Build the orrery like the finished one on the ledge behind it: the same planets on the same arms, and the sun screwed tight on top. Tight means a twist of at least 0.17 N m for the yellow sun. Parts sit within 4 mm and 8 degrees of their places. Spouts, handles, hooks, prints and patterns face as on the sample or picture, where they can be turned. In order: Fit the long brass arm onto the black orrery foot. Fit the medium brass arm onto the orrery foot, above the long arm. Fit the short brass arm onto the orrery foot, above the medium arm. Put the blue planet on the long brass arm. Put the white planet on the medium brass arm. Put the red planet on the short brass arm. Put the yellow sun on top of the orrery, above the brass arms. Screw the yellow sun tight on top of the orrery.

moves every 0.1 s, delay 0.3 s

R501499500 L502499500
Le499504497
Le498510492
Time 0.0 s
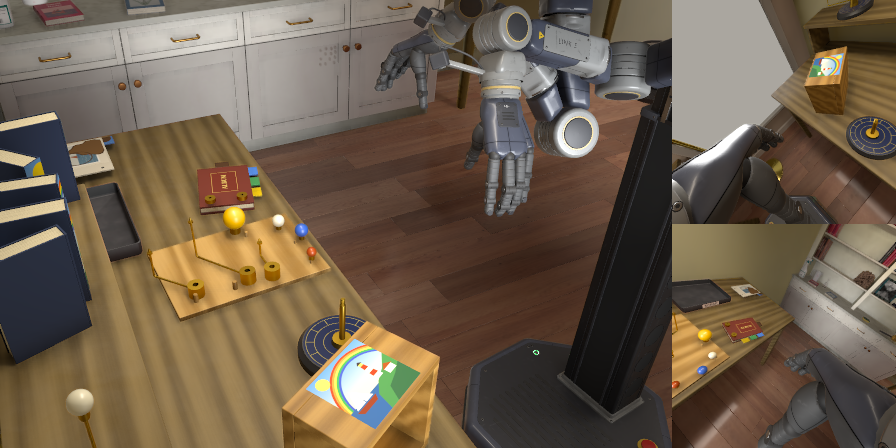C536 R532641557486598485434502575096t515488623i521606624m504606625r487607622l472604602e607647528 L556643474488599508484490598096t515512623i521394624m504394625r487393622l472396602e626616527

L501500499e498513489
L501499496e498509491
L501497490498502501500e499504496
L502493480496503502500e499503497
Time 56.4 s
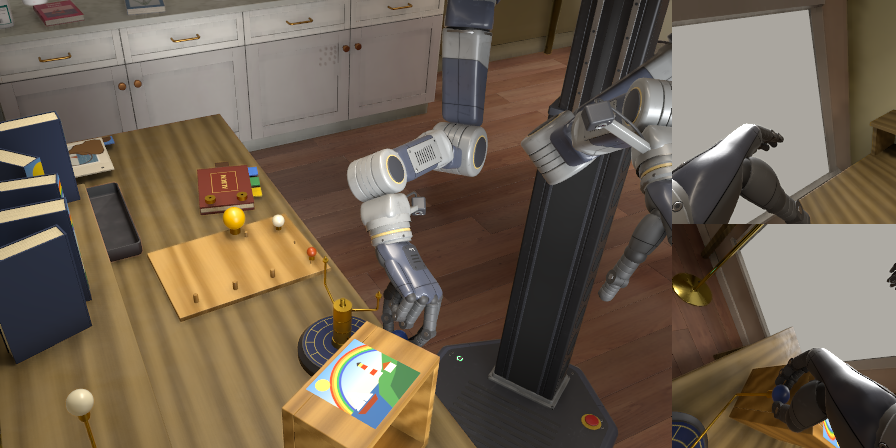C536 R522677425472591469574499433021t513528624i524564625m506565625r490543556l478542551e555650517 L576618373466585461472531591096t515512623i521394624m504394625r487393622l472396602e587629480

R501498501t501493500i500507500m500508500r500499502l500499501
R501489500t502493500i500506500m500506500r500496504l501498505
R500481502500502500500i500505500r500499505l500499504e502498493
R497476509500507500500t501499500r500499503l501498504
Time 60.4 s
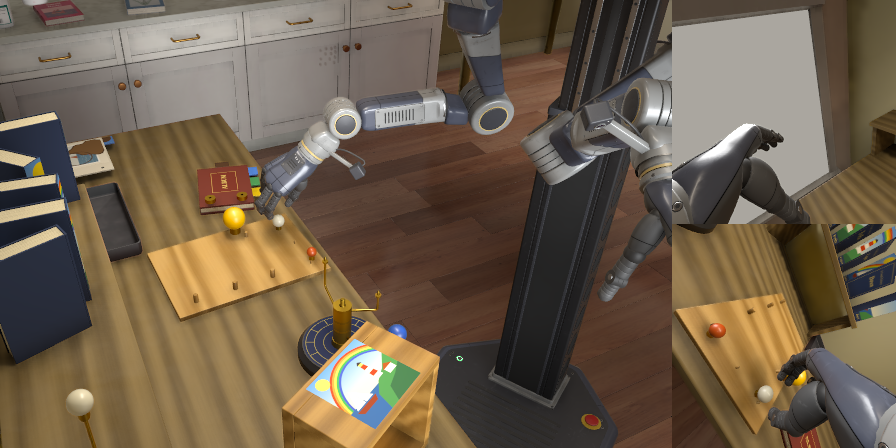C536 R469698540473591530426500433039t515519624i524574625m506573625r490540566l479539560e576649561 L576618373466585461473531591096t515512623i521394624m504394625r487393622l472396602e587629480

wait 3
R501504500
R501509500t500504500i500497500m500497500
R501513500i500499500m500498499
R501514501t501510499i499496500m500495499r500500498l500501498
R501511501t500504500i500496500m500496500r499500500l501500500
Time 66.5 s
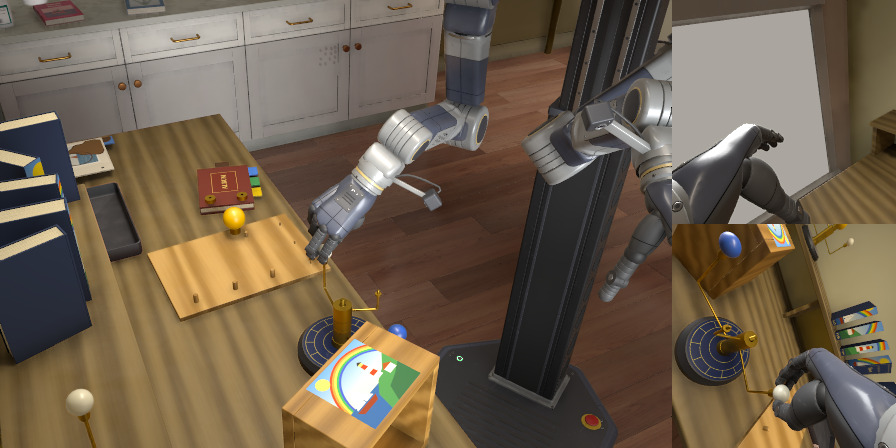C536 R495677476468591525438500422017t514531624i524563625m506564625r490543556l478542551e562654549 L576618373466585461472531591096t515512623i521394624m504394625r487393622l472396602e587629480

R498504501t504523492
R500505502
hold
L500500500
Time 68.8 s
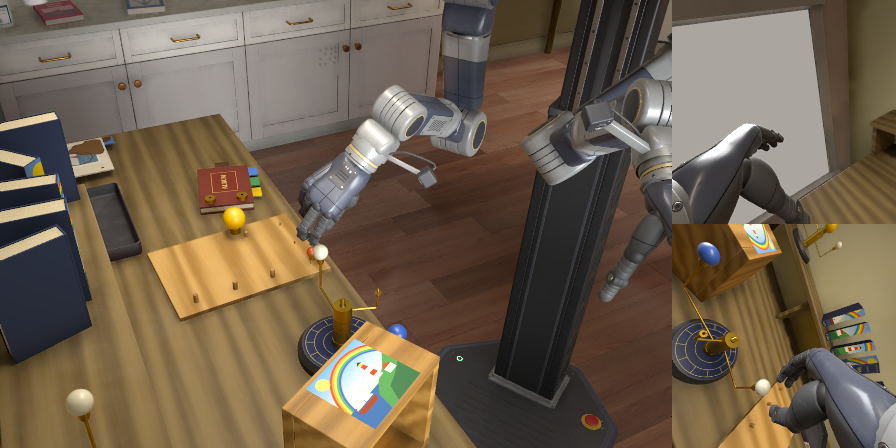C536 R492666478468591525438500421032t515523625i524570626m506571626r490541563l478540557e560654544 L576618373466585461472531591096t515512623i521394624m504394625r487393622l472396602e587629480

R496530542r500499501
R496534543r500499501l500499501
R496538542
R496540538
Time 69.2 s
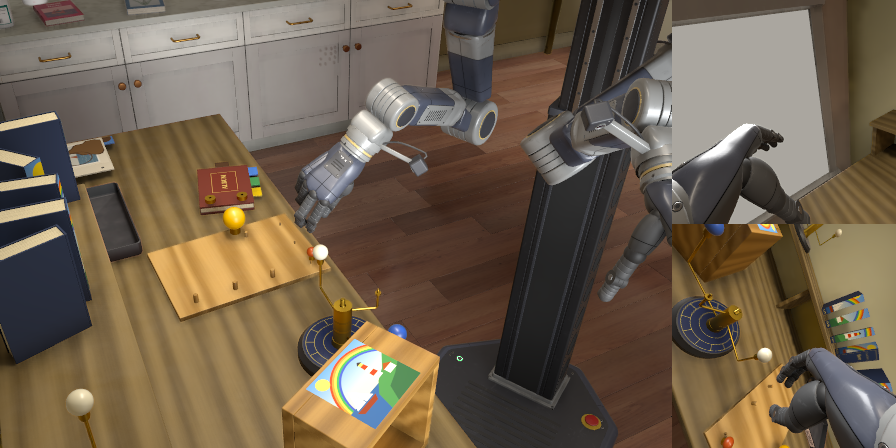C536 R490672493468591525438500421032t515523625i524570626m506571626r490541566l479540559e567652554 L576618373466585461473531591096t515512623i521394624m504394625r487393622l472396602e587629480

R497538529
R498535520e506493513
R500526510e501496508
R501517503e500499502
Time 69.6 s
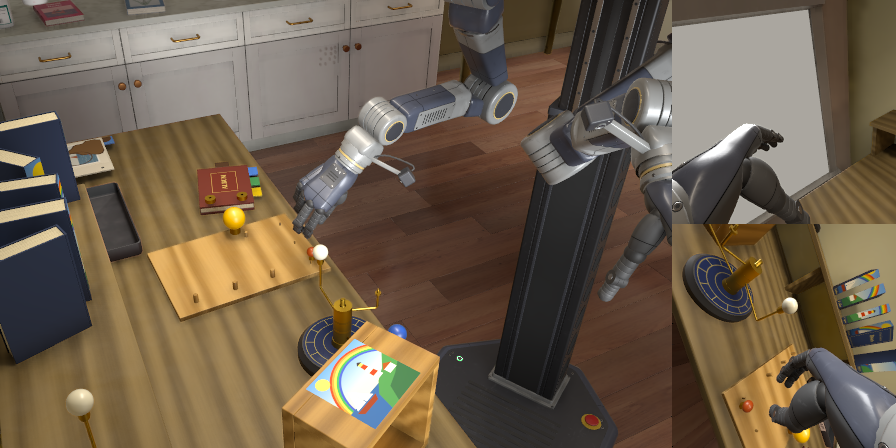C536 R488689510468591525438500422032t515523625i524570626m506571626r490540566l478539559e578647567 L576618373466585461472531591096t515512623i521394624m504394625r487393622l472396602e587629480

R501508501e501501499
hold
hold
R501499500
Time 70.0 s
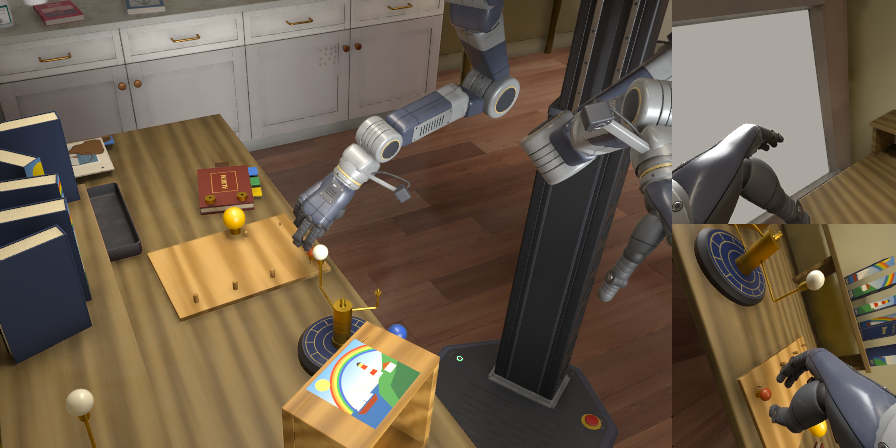C536 R488699514468591525438500422032t515523625i524570626m506571626r490540566l478539559e580645570 L576618373466585461472531591096t515512623i521394624m504394625r487393622l472396602e587629480

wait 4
R501508500t500505499i500498499m500498499
R501515501t501511498i500495499m500495499r500501498l501500499
R501516501t500506500i500495500m501495500r500501500l501500500
R501513500t500503500m501496500
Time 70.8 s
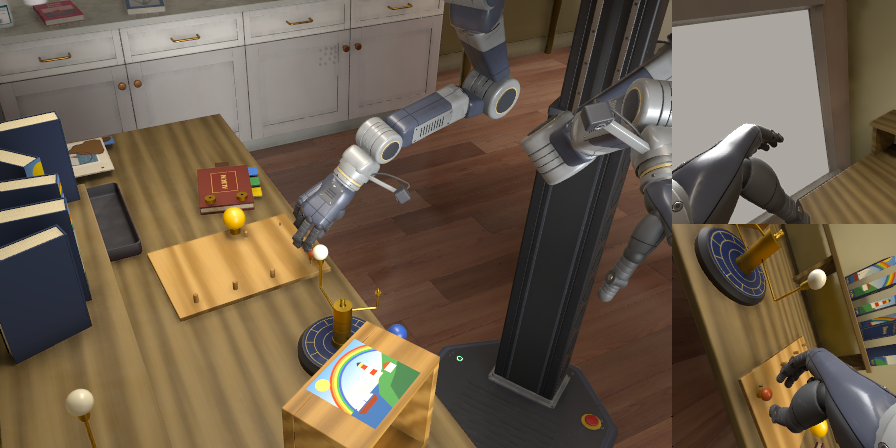C536 R488699514468591525438500422031t515524625i524570626m506571626r490540566l478539559e580645570 L576618373466585461472531591096t515512623i521394624m504394625r487393622l472396602e587629480

R501507500t499501500i500497500m500496500r500500501l500500501
R501501500t500503500i500495500m500495500
Rt500503500m500495500
Rt500498500i500496500m500501500
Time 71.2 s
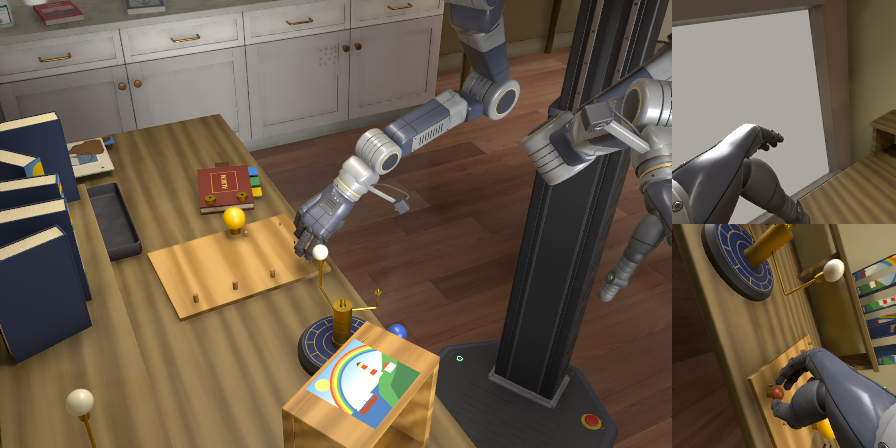C536 R488706514468591525438500422019t515531624i524565625m507565625r490541566l479539559e579645569 L576618373466585461472531591096t515512623i521394624m504394625r487393622l472396602e587629480

Rt500504499i500499499m500498499
Rt501514496i499495498m499494497r500500498l500500498
Rt502519494i499493498m499491497r500500497
Rt502516495l501500497
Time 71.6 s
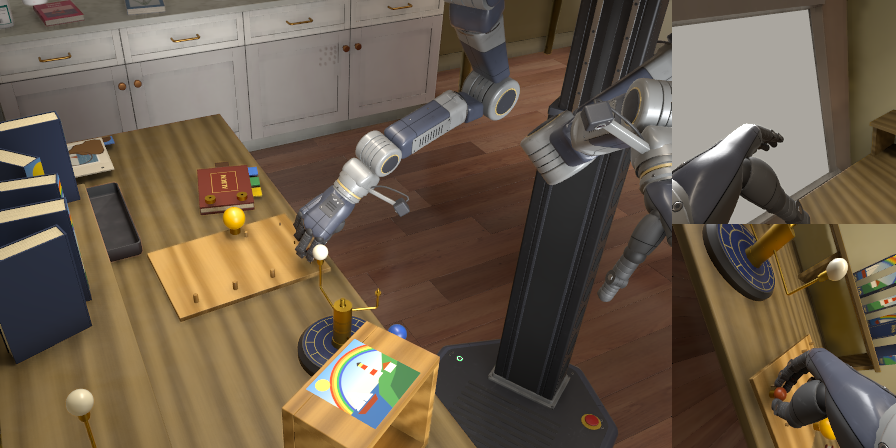C536 R488706514468591525438500422015t515531625i524561626m507562626r490541566l479539560e579645569 L576618373466585461472531591096t515512623i521394624m504394625r487393622l472396602e587629480

R501498501r500500497
R501491500500499500500i498493497r500500497l501501497
R501481499500498501500t501515495r500500497
R503468497500495501500r500500497l500500498
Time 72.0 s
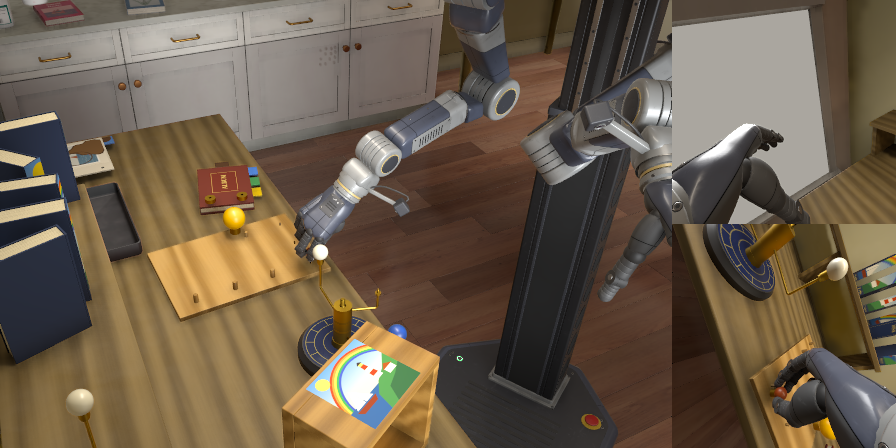C536 R488706514468591525438500422011t515534624i524560625m506561625r490541563l479539557e580645569 L576618373466585461472531591096t515512623i521394624m504394625r487393622l472396602e587629480

R506458493500493500500i499493498r500500497l500500498
R510453483500491500500
R515453473500490500500t501518494i499492498m500491496r499501498l500501498
R519459464500490500500t501520493i498491497m500490496
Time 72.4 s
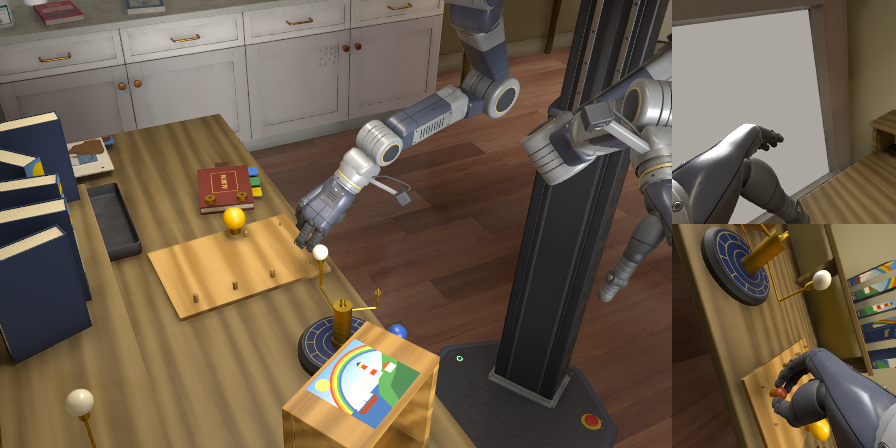C536 R488698513467591524441500419011t515534624i523560625m506561625r490540560l479540554e580644571 L576618373466585461473531591096t515512623i521394624m504394625r487393622l472396602e587629480

R522467458500490500500t501522491i498490496m500489495r500501498
R524474454500490500500t501519493i498491497m500490496l500501499
R526479452500490499500t500515495i499493498m500492497r500501499
R527483450500489499500
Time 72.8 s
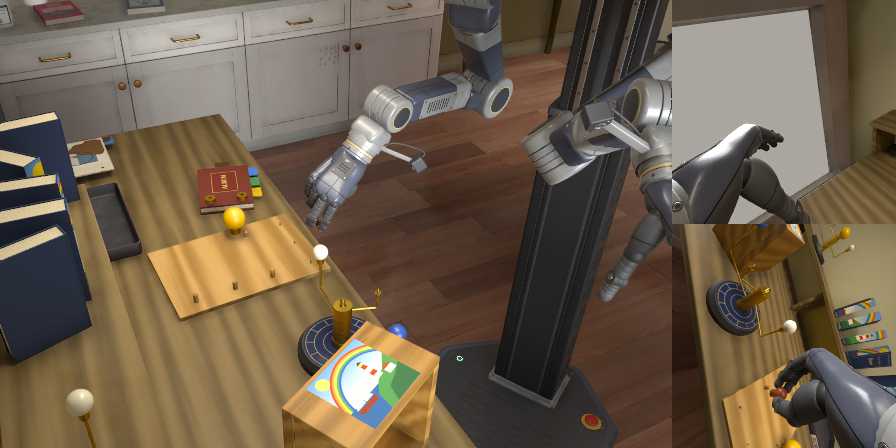C536 R494679502463591519453500412011t516534624i524560625m506561625r490541558l479541552e576646570 L576618373466585460472531591096t515512623i521394624m504394625r487393622l472396602e587629480

R527487450500489500500r499502499
R526490450500490500500m500491496
R525494452499491500500
R521502461499492500500
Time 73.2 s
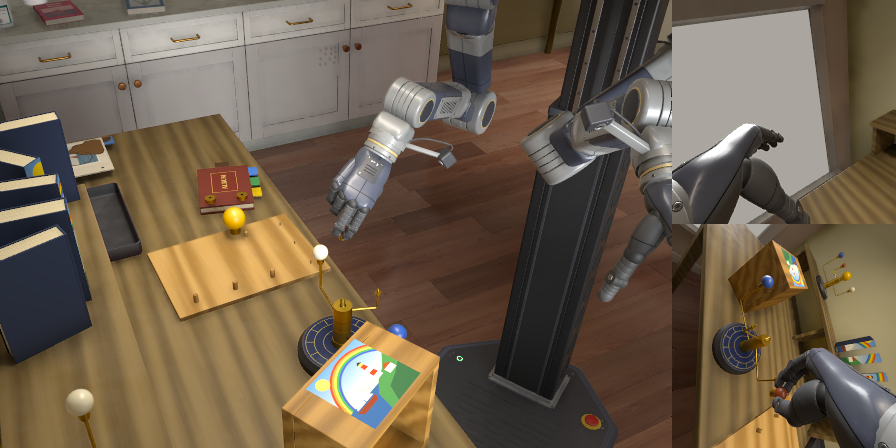C536 R504669480462591513468500405011t515534624i524560625m506561625r490542556l478541551e566651560 L576618373466585461472531591096t515512623i521394624m504394625r487393622l472396602e587629480

R516509472500493500500
R509513485t500517494i498492497m500490496
R504513495499498500500t500515495i499493498m500491496
R501508500
